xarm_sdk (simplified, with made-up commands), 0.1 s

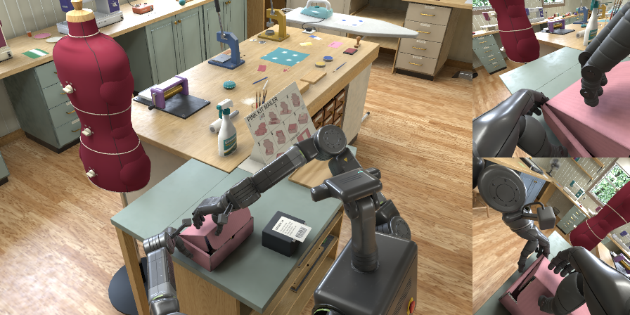R 554 50 984, 11 2 -99, 97 19 11, 50, tips 15 15 124, 21 80 125, 4 80 125, -13 81 122, -28 83 109. L 632 90 887, -20 -46 -86, -92 39 0, 75, tips 15 -2 124, 21 -93 125, 4 -91 125, -13 -91 122, -28 -93 108. Base. Camera -92 731 1920, 50 -65 -58, -80 -60 -2
right.set_servo_cartesian([553.7, 49.5, 983.7, 173.5, 0.2, 101.2])
right.set_gripper_position(446)
right.move_thumb(14.8, 14.7, 124.3)
right.move_index(21.1, 80.0, 125.3)
right.move_middle(3.7, 80.2, 125.4)
right.move_ring(-12.6, 80.6, 121.6)
right.move_little(-27.6, 83.0, 109.5)
left.set_servo_cartesian([631.6, 89.7, 887.2, -179.9, -30.3, -113.1])
left.set_gripper_position(660)
left.move_thumb(15.0, -2.2, 124.4)
left.move_index(21.0, -92.6, 125.4)
left.move_middle(4.2, -90.9, 125.2)
left.move_ring(-12.9, -90.9, 121.9)
left.move_little(-27.7, -93.0, 107.9)
base.move(0.0, 0.0, 0.0)

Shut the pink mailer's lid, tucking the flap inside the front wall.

right.set_servo_cartesian([552.9, 50.6, 989.4, 183.3, 0.2, 101.5])
right.set_gripper_position(463)
right.move_thumb(14.8, 14.9, 124.3)
right.move_index(21.1, 82.8, 125.3)
right.move_middle(3.7, 82.9, 125.4)
right.move_ring(-12.6, 83.3, 121.6)
right.move_little(-27.6, 85.6, 109.5)
left.set_servo_cartesian([630.1, 89.4, 886.7, -180.0, -30.2, -113.3])
left.set_gripper_position(624)
left.move_thumb(15.0, -2.3, 124.4)
left.move_index(21.2, -85.0, 125.7)
left.move_middle(4.2, -91.1, 125.2)
left.move_ring(-12.9, -90.4, 121.9)
left.move_little(-27.7, -93.0, 108.1)
base.move(0.1, 0.0, 0.0)
